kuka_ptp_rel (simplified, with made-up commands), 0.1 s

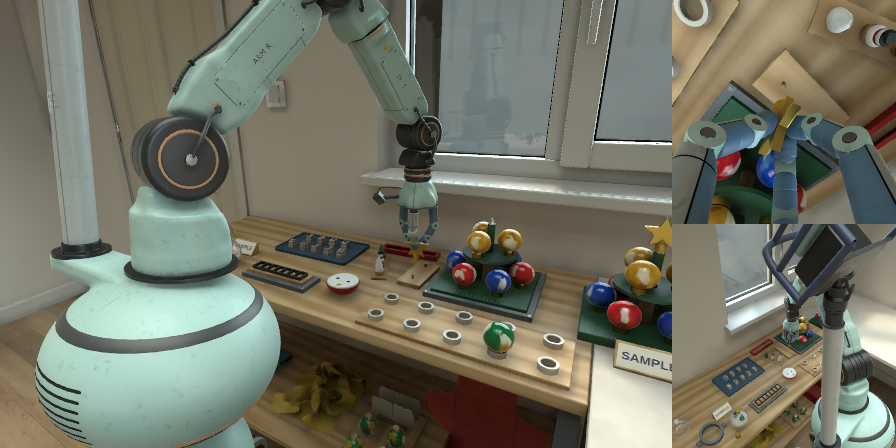R joints 23 33 106 6 33 -40, 427 -194 105, 0 0 -100, 98 21 0, 4, tips 0 -14 147, 6 5 145, -7 5 145. Torso joints 267. Base. Camera -394 -516 450, 79 52 -32, 54 -84 -4

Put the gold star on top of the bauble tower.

PTP_REL {A1 0.68, A2 -0.75, A3 -1.11, A4 -0.02, A5 1.86, A6 -6.77}
GRIP(0.0)
